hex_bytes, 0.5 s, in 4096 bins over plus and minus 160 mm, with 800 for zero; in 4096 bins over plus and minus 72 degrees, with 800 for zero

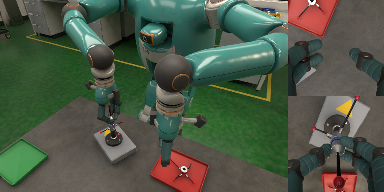R -124 460 498, 0 100 0, 43 0 90, 9, tips 0 -13 145, 12 13 146, -12 13 146. L 54 410 311, 0 100 -1, -13 -1 -99, 39, tips 0 29 146, 12 -28 147, -12 -27 146. Base. Camera 613, 0 59 81, 100 1 0

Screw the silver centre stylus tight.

819812801805801E9DFFF800800800800800800800800800800800800800800800AFD800800800800800800800800800800800800
